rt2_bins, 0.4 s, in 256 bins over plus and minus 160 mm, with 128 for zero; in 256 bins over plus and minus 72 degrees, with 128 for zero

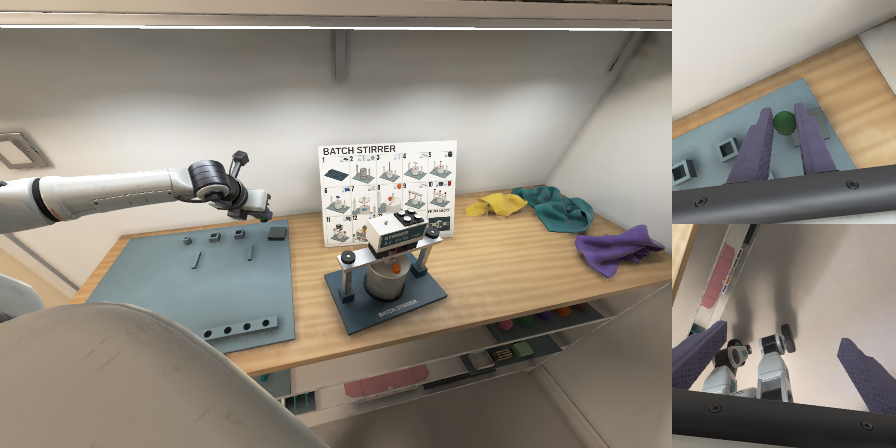R 360 -280 1129, 0 0 -100, -43 -90 0, 128. L 471 521 945, 56 27 -79, 43 -90 0, 25. Base. Head 33 40. Camera 141 46 1357, 64 42 -64, 54 -84 0

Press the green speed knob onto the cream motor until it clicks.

0 128 128 128 128 128 128 0 132 42 178 128 128 91 255 128 128 128 128 128
